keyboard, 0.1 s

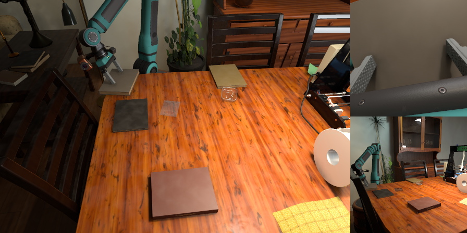R -314 644 984, 42 90 -8, -15 -2 -99, 110. Camera 680, 0 69 72, 100 0 0

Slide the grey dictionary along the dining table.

> a2 r5 k1 q1 l1
